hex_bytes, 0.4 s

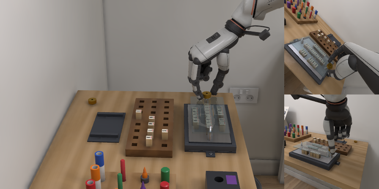R 187 564 1155, -1 100 1, -98 -1 -18, 14, tips 11 41 177, 32 91 179, 9 63 102, -14 58 90, -31 57 81. Base. Camera 642, -1 44 90, 100 2 0

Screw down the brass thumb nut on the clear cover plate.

800800800800800800FFF81B8927F37F777A7E6800800800800800800800800800800800800
